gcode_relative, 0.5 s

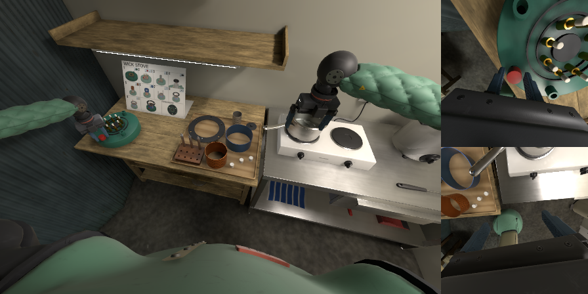R 586 -258 1125, 0 0 -100, 0 -100 0, 110. L 657 700 879, 0 0 -100, 67 -74 0, 40. Base. Camera 136 9 1557, 60 5 -80, 9 -100 0

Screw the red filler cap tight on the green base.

T2 G91 G1 X0.2 Y0.1 Z0.4 A-0.1 B-0.2 C55.1 S39.8
